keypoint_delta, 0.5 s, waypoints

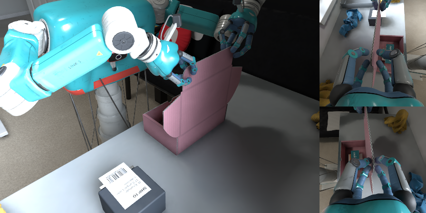R 61 299 547, 66 66 36, 4 45 -89, 14, tips 0 -12 123, 15 0 123, 0 15 123, -15 0 123. L 199 294 673, -44 64 -63, -88 -46 15, 26, tips 0 20 123, 20 0 124, 0 -19 124, -21 0 123. Camera 575, -1 59 81, 100 2 0

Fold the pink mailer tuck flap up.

R493503509506504480507488503t500504499i496500499m500496499r510500499 L493503508524507491493485493t500491500i489500499m500511499r511500499
